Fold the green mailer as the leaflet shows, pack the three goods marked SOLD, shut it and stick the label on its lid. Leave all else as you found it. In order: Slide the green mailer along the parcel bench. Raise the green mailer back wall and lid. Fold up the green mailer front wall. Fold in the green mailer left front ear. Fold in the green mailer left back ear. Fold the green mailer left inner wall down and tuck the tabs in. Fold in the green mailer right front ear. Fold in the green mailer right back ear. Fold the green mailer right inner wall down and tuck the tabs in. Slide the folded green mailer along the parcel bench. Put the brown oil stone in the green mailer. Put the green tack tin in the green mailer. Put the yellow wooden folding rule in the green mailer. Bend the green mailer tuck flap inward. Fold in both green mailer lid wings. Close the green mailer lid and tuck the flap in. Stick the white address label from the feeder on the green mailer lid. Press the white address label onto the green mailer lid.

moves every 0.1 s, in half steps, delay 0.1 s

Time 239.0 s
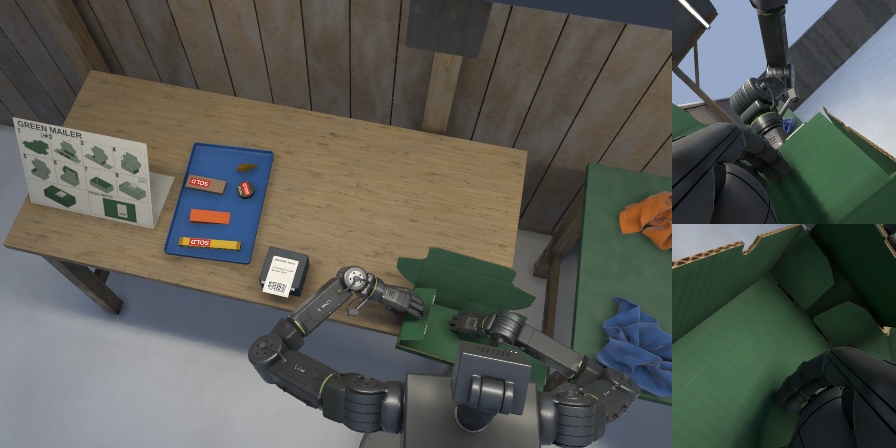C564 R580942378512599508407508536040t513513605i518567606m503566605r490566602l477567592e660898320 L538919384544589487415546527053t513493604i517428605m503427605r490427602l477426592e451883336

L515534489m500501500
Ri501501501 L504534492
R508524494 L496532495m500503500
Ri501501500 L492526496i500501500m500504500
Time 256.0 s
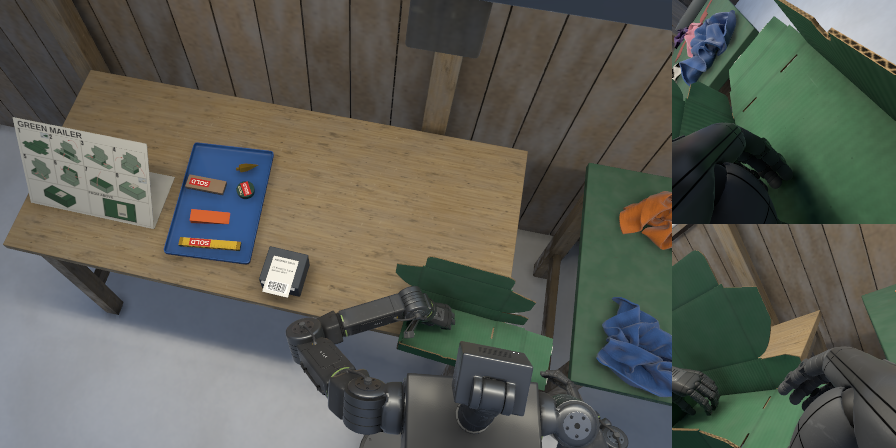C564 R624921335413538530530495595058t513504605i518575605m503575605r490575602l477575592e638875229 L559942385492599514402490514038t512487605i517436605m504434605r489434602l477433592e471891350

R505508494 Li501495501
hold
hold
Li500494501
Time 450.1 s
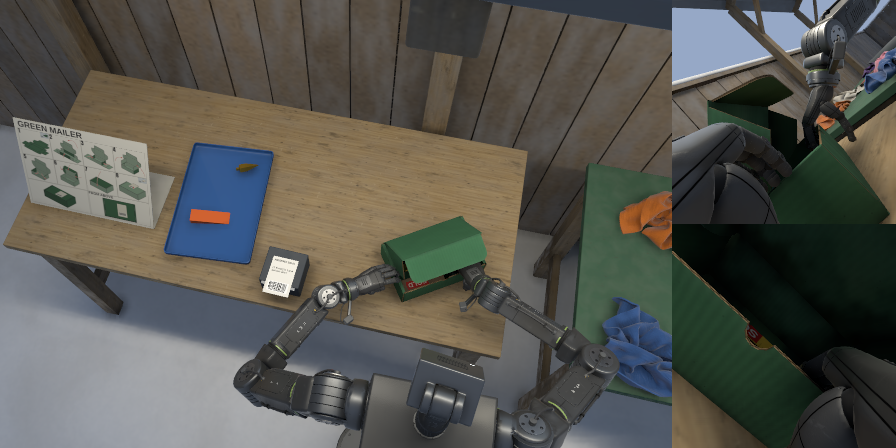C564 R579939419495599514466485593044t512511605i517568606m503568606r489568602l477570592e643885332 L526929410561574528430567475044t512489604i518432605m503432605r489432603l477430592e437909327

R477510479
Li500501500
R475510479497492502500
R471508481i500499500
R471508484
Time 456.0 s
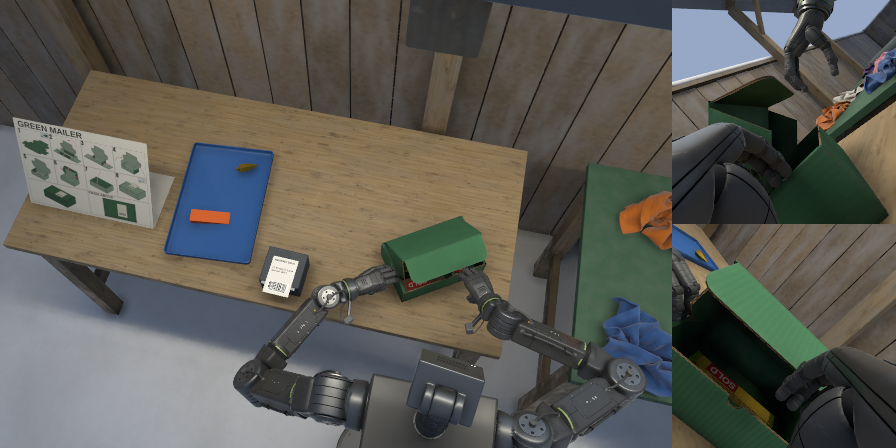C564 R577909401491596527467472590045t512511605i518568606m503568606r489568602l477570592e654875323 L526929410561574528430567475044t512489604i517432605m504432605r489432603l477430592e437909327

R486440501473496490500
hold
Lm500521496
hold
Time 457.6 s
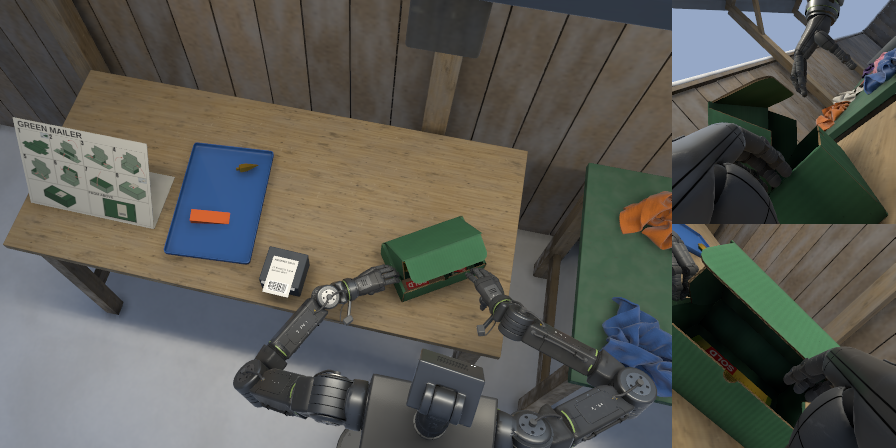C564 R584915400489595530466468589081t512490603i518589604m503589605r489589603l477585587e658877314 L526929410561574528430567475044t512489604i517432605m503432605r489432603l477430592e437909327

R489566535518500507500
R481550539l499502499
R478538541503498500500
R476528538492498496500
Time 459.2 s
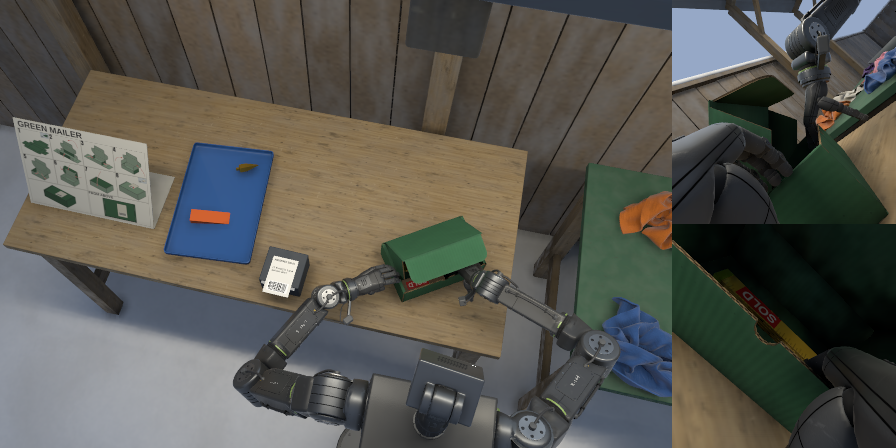C564 R581938414502600493465507593081t512489603i518589604m504589605r489591603l476588586e642876338 L526929410561574528430567475044t512489604i518432606m504432605r489432603l477430592e437909327

R475510476 Lm500521496
R473510477
R469508481m497500502 Li499500499m500520496
R467508485m497500502
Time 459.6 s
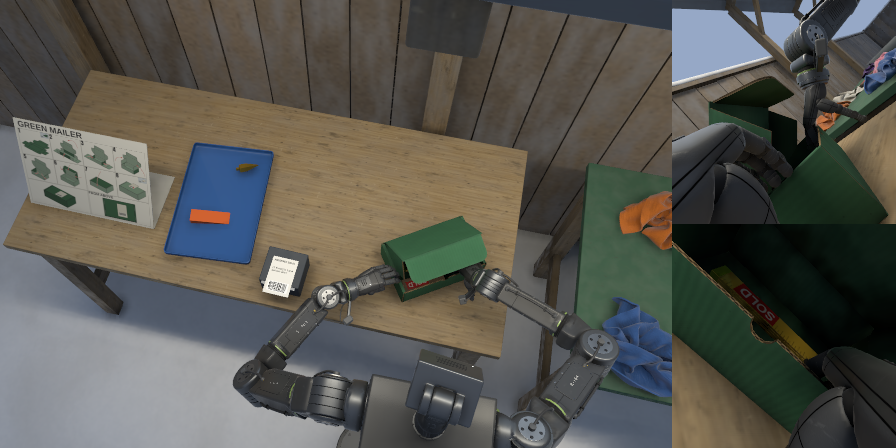C564 R581938415503600493465507594081t512489603i518589604m505590604r489591603l476588586e642876338 L526929410561574528430567475043t512489604i518433606m503433605r489432603l477430592e437909327

R465508486
R464510484497490502500m498501502
R464510484m498502502
R463510480497490502500m498503501 Lm501519496
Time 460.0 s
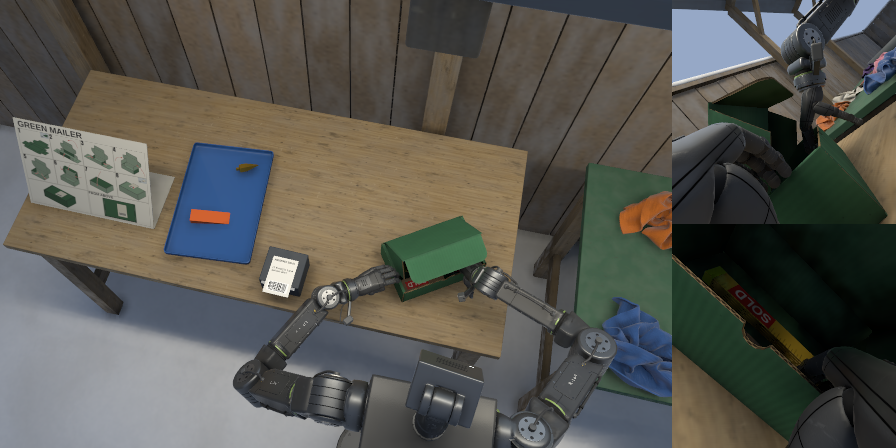C564 R581938417503600494466507594081t512489603i518589604m503587605r489591603l476588586e641876339 L526929410561574528430567475043t512489604i517433605m502433605r489432603l477430592e437909327

R465510476497490502500m498504501
R467504472500490503500m499505501
R466496468502490503500m499505501e472504523
R459490461504490505500 Lm501518497
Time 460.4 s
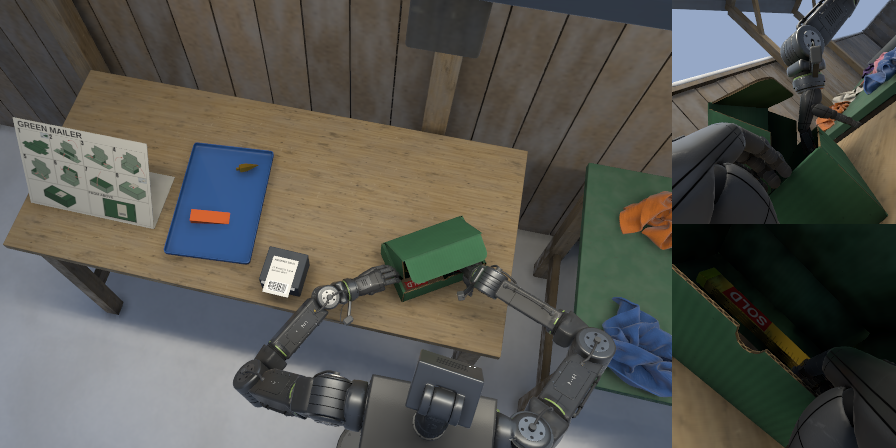C564 R581938418503600496466505594081t512489603i518589604m503589606r489591603l476588586e640876339 L526929410561574528430567475043t512489604i517433605m503433605r489432603l477430592e437909327

R444484454506490505500m500502500 Lm501518497
R427484444m501499499
R411490439501494502500m501498499
R402500438496496501500m501498499
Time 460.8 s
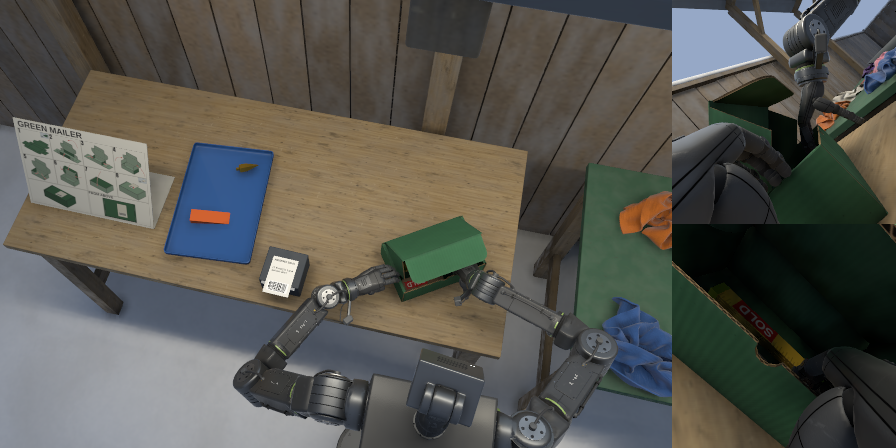C564 R576936415501600500465500594081t512489603i518589604m502592606r489591603l476588586e641877339 L526929410561574528430567475044t512489604i517432605m504432605r489432603l477430592e437909327

R403506442490496497500
R420514455486496495500 Lm500520496
R441518467484496495500
R463522477
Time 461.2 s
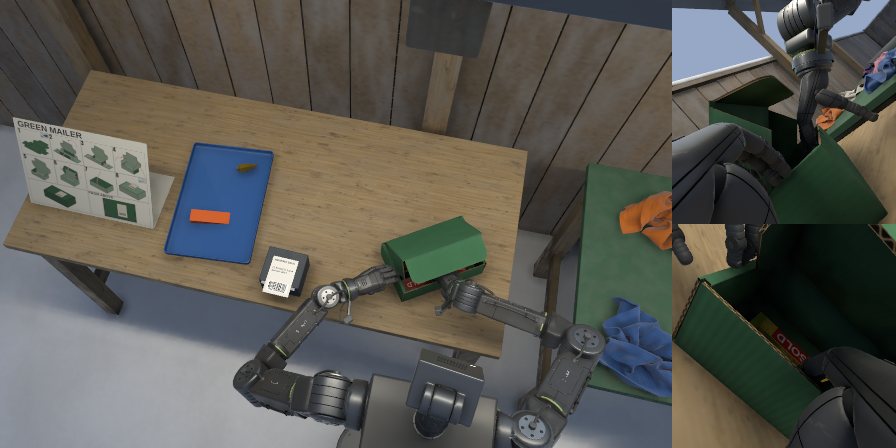C564 R563937407502600497465504594081t512489603i518589604m503590605r489591603l476588586e635880343 L526929410561574528430567475044t512489604i517432605m504431605r489432603l477430592e437909327

R480522483
R488518487
Rm501500501
Lm501520496
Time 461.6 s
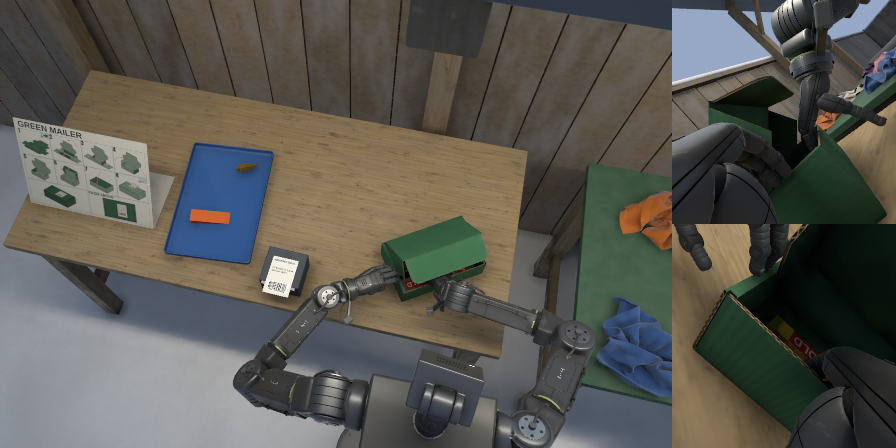C564 R559939407503600493466507594081t512489603i518589604m503589604r489591603l476588586e631881345 L526929410561574528430567475044t512489604i517432605m503432605r489432603l477430592e437909327

hold
R484514482m499503501
R483514483m498504502 Lm502519496
R481514487
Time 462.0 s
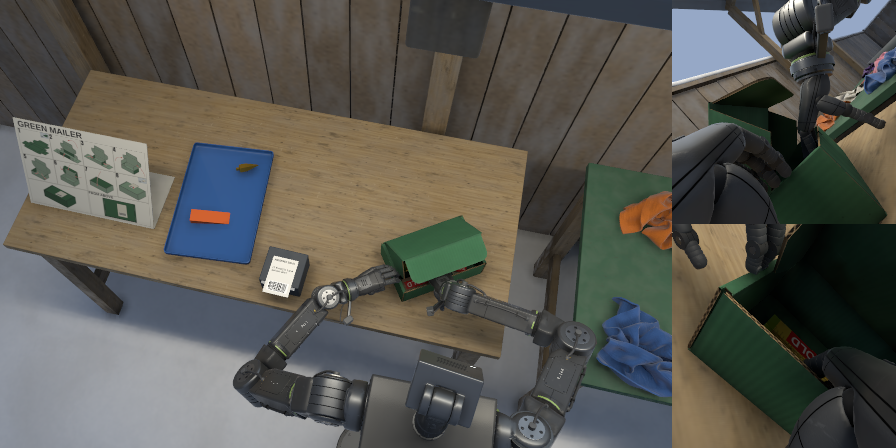C564 R560939407503600495467506594081t512489603i518589604m505587604r489591603l476588586e632881345 L526929410561574529430567475043t512489604i517432605m502433605r489432603l477430592e437909327

R481514487m497506502
R481514487m497509501
R479516485m497512501
R480516483493492500500m496515500
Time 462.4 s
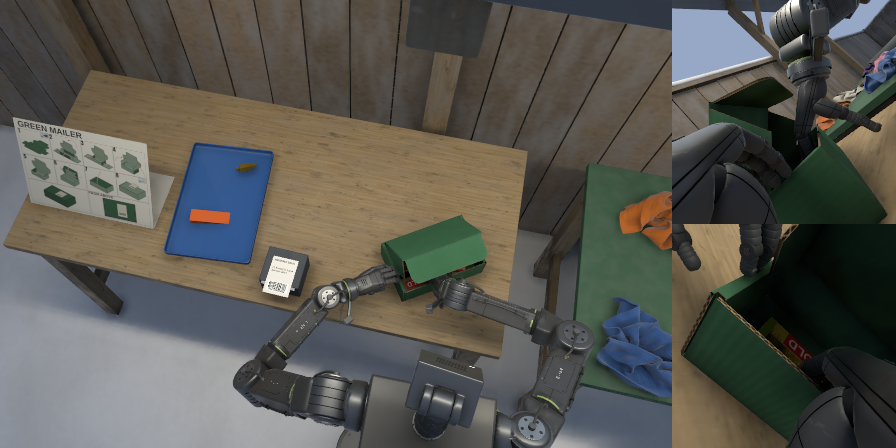C564 R559939409503600495467506594081t512489603i518589604m505581605r489591603l476588586e630881345 L526929410560574529430567475044t512489604i517432605m503432605r489432603l477430592e437909327

R480516480496492501500m496518499
R482510476498492501500m495521498e476502515 Lm502519495
R485500473502492503500m495523497
R491490472513492508500m495522497
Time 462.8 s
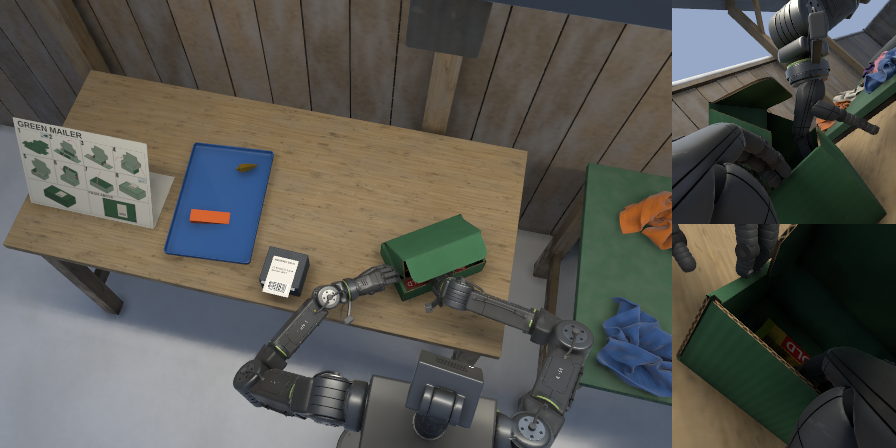C564 R559939410503600496467504594081t512489603i518589604m504582606r489591603l476588586e630881346 L526929410560574529430567475044t512489604i517432605m503432606r489432603l477430592e437910327

R500480470527494513500m498512497
R515472474538496514500m502493501 Li501500501
R522470479543498515500m504488502
R524470482543498515500m503489502
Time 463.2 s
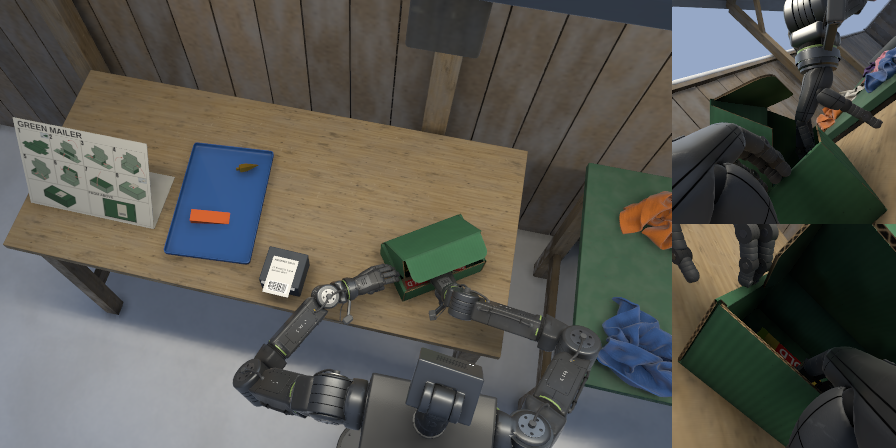C564 R560936408497600509466490593081t512489603i518589604m500601603r489591603l476588586e636883341 L526929411560574528430567474045t512489604i517432605m505430605r489432603l477430592e437909327

R528468484541498515500m502494501 Li501501500m500522495
R532470479535498514500 Lm499522496
R537472473530498510500m500499500 Li500502500
R542476462e531488468 Lm499522495
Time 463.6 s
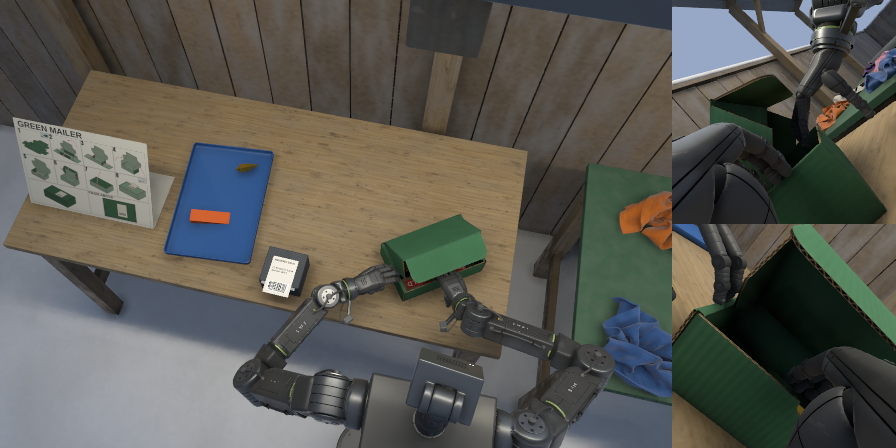C564 R564930407489594532468466588081t512489603i518589604m504590605r489591603l476588586e643888330 L526929411561574528430567474045t512489604i518432605m505431605r489432603l477430592e437909327

R546478454 Lm500523495
R549468452495498496500
R546454454485498493500
R541436465476500491500 Li501501500
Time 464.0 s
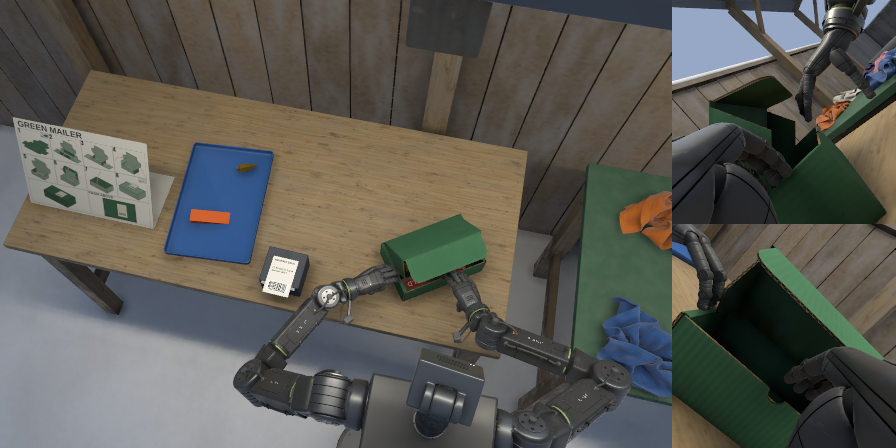C564 R572924401486591539468458585081t512489603i518589604m503590605r489591603l476588586e651885321 L526929410561574528430567475044t513489604i517432605m504431605r489432603l477430592e437909327

R532424476469500488500 Lm500523495
R519414489463498487500
R506410498463498487500
R494414505466496488500
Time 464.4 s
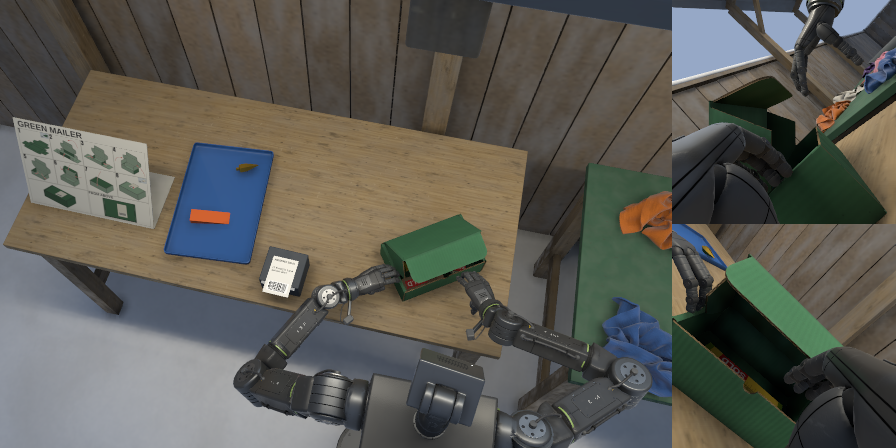C564 R578912397491596526467473590081t512489603i518589604m503590605r489590603l476588586e656872321 L526929410561574528430567475044t513489604i518433605m503432605r489432603l477430592e437909327

R486426508472496489500e461432576
R485450503e463454562
R486474498489496495500e470478547
Re476500532 Le547518540
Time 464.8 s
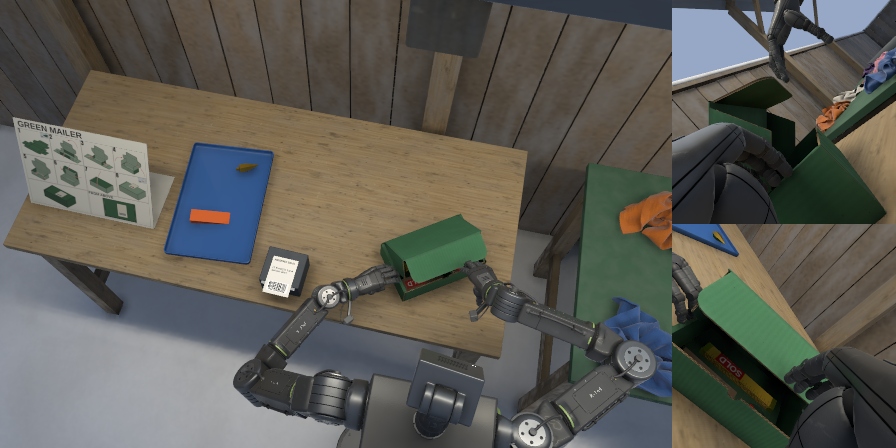C564 R579900399497599510465489593081t512489603i518589604m503590605r489590603l476588586e654859328 L526929410561574528430567475044t513489604i518432605m503432605r489432603l477430592e437910327

hold
Lm501524495
hold
Li500501499
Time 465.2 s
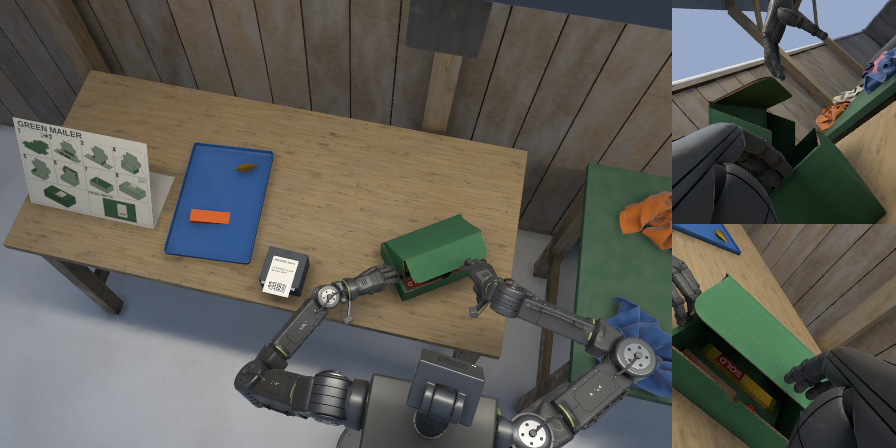C564 R578898399497600508465491593081t512489603i518589604m503590605r489590603l476588586e653858329 L526929410561574528430567475044t513489604i518433605m503432605r489432603l477430592e437910327

hold
Lm500524494
Li499500500
hold
R490502490
hold
hold
Li500499501
hold
Lm501524493
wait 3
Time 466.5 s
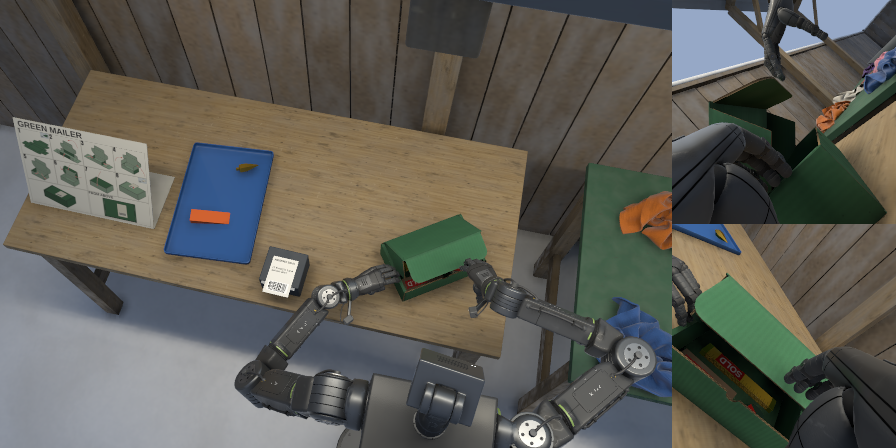C564 R579898399497600508465491593081t512489603i518589604m503590605r489590603l476588586e653858329 L526929410561574528430567475044t513489604i518433605m503432605r489432603l477430592e437910327

Li501500499
hold
hold
hold
Li500500501
hold
hold
hold
Li499500500m501524494
hold
hold
hold
hold
Li500500499
hold
hold
hold
Li500500501
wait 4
Lm500525493
hold
hold
Li501500499
hold
hold
hold
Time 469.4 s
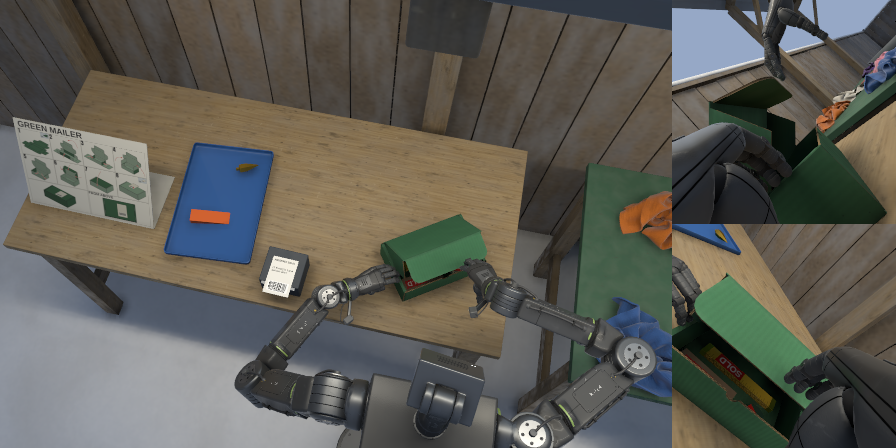C564 R579898399497600508465491593081t512489603i518589604m503590605r489590603l476588586e653858329 L526929410561574528430567475044t513489604i518433605m503432605r489432603l477430592e437910327

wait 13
Ri500498500m500509497r499508497l498503498
Ri500492502r499509497l497502499
Ri500492502m501509497r498509496l497502499
Ri500491502m501509497r498508496l498502498 Li499500501
Ri500494501m500509496r499508495l498502498
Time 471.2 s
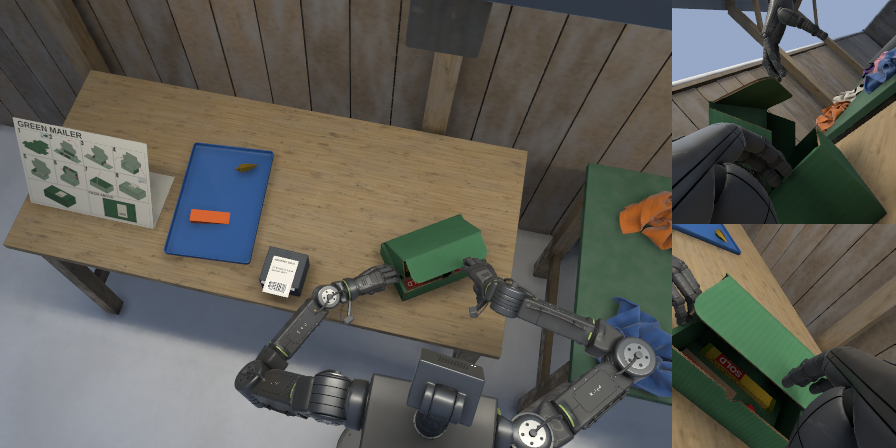C564 R579898399497600508465491593081t512489603i518583606m503598603r488599600l474590585e653858329 L526929410561574528430567475044t513489604i518433605m503432605r489432603l477430592e437910327

Rm500509496r499508495l499502498
Ri500497500m500509495r499508495
Rm500507496r499508494
Ri500497500m500505497r499507494
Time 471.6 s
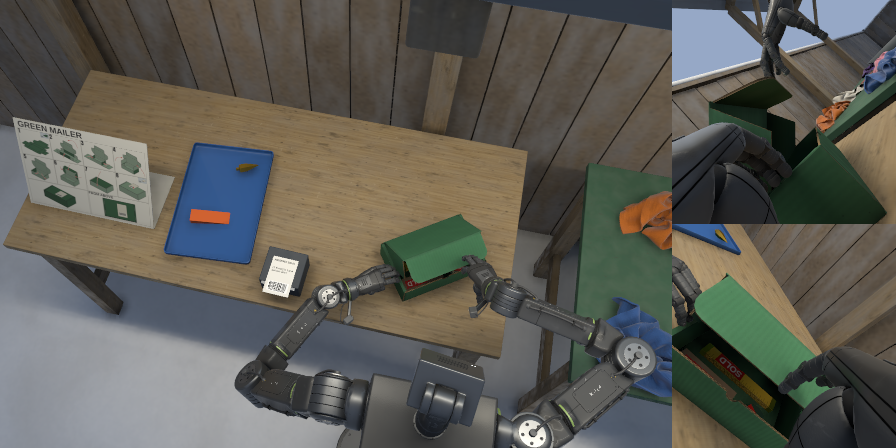C564 R578898399497600508465491593081t512489603i518577607m504610598r487609593l473589585e653858329 L526929410561574528430567475044t513489604i517432606m503432605r489432603l477430592e437910327

Ri500497500m500503499r500506495
Rm500502499r500505495
Ri500498499m500502499
Ri500498499m500503499 Li501500499
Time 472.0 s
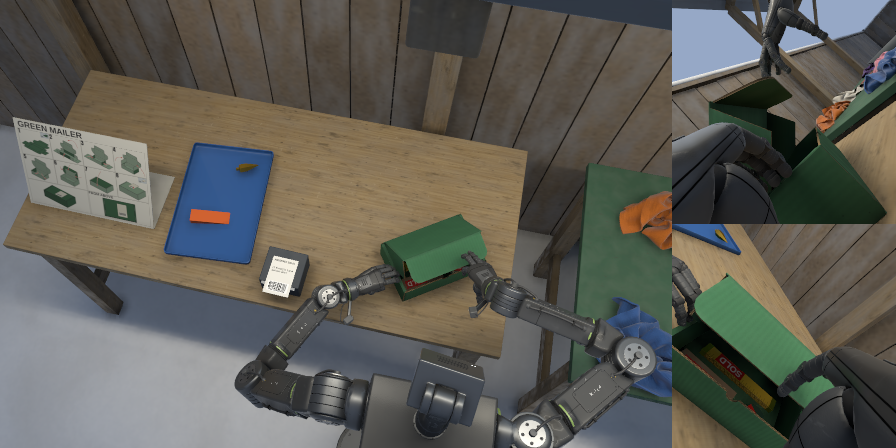C564 R578898399497600508465491593081t512489603i518573607m504615595r486618587l473590585e653858329 L526929410561574528430567475044t513489604i517433606m503432605r489432603l477430592e437910327

Ri500498499m500502499
R500512483504496502500i500496499m500502499
R518526470515494507500i500497500m500502499
R530548456527494510500 Li499500501
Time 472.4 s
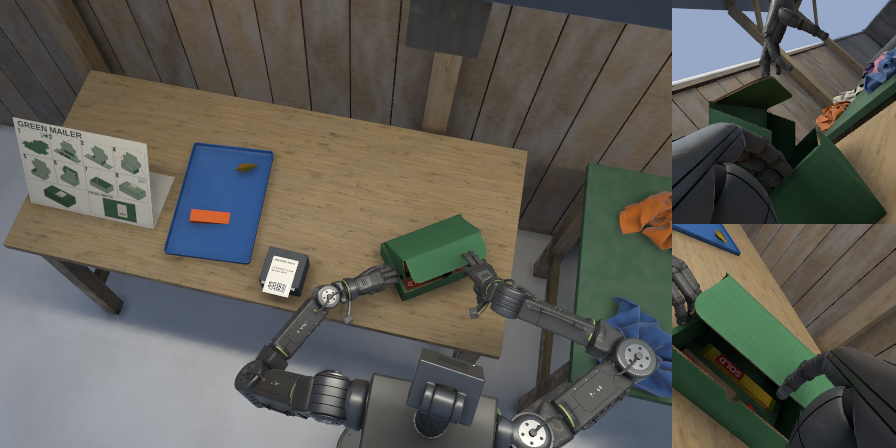C564 R579899399497599510465490593081t512489603i518569605m504618593r486619585l473590584e653858329 L526929410561574528430567475044t513489604i518433605m503432605r489432603l477430592e437910327

R534572445537496513500m500502499
R525588447542496516500m500502499
R512600459545498517500m500502499l499503498
R501600482545498517500m500502499
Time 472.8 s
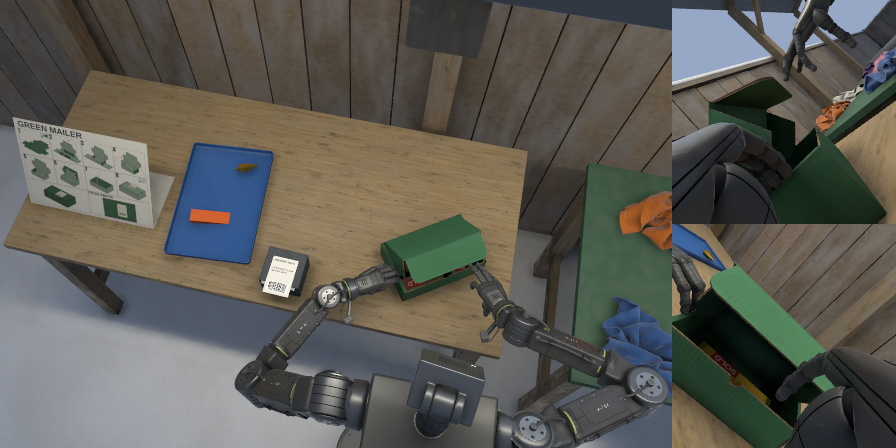C564 R585909393488595530465468588081t512489603i518568606m504621592r486619585l473590584e660867314 L526929410561574528430567475044t513489604i517433606m503432605r489432603l477430592e437910327

R493598508545498517500m500502498
R482586530545498517500m500502498l499502498
R474572549542498516500m500502498l499502498 Li501500500
R469556562538500514500m500501500e428612540 Lm502524494
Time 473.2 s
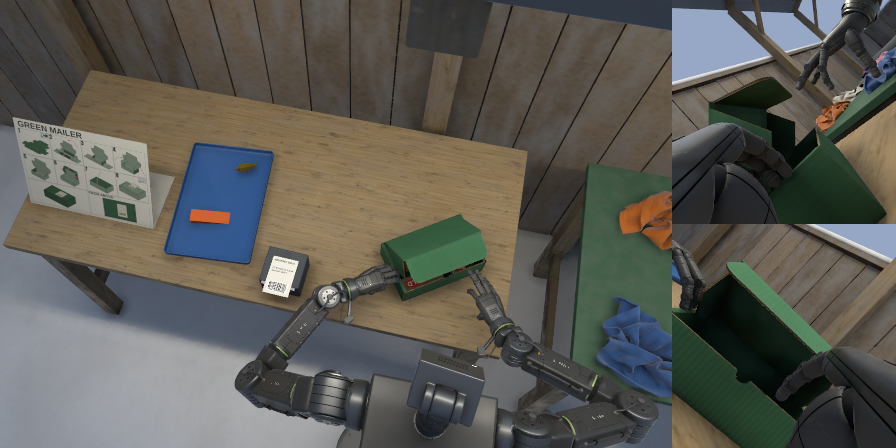C564 R583922396479582553469443576081t512489603i518568606m504624590r486619585l472593582e659883303 L526929410560574528430567475044t513489604i517433606m503432605r489432603l477430592e437910327

R468542571530500510500m500501500e423596557
R469528572519500506500m500501500
R469518570 Li500499499
R472512560494500499500
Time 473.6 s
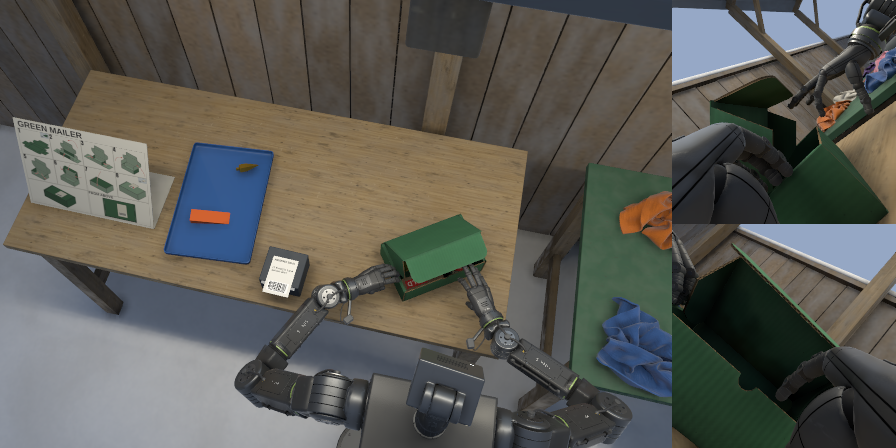C564 R578928408474572564472431566081t512489603i518568606m504626589r486619585l472593583e650898305 L526929411560574529430567475044t513489604i518432606m505432605r489432603l477430592e437910327

R474516549480500493500
R478520534468500486500 Li499500500
R483526520460500482500
R489530508454498482500
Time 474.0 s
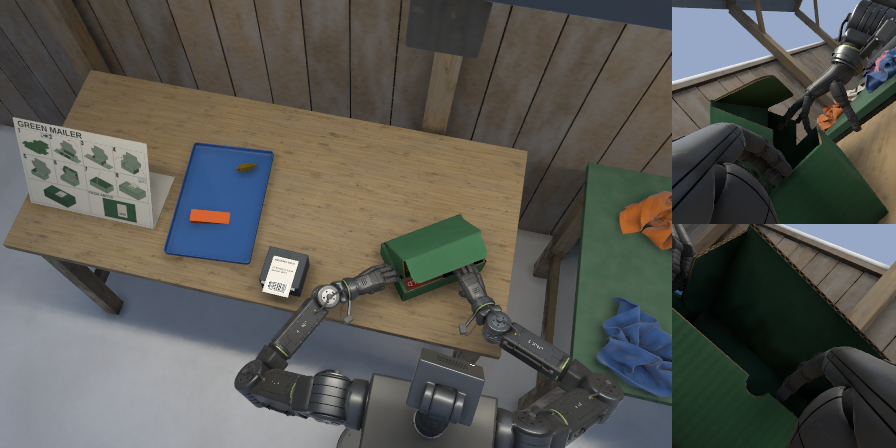C564 R574930416477579556470439573081t512489603i518568606m504626589r486619585l472593582e647896317 L526929411560574529430567475044t513489604i518432605m505432605r489432603l477430592e437910327

R493532498450498480500 Lm499525493
R492530489447496479500
R491528482445496479500
R489524478445496479500
